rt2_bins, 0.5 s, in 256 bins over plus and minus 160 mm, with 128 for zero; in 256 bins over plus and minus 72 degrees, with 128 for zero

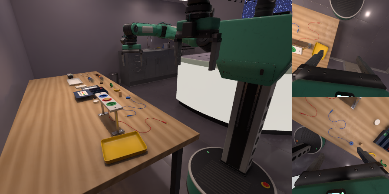R 428 -554 269, 2 5 -100, 57 -82 -3, 110. L 577 -7 353, 0 0 -100, 0 100 0, 110. Camera 981 258 432, -58 -72 -37, -77 63 -3

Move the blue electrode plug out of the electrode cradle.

0 154 153 58 125 125 204 0 129 128 128 128 128 128 0
